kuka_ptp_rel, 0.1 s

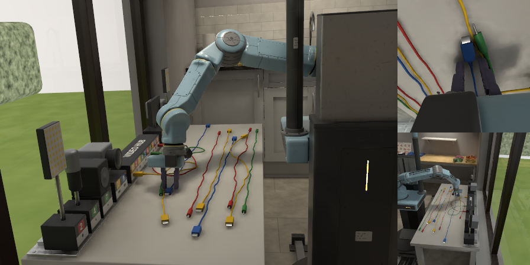R joints -94 72 42 79 -59 47 -43, -249 549 18, -21 1 -98, 5 100 0, 25. Torso joints 520. Base. Camera -1315 292 469, 95 16 -26, 14 -99 -6

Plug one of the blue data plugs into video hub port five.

PTP_REL {A1 -0.38, A2 0.19, A3 0.04, A4 -0.62, A5 0.08, A6 0.35, A7 -0.18}
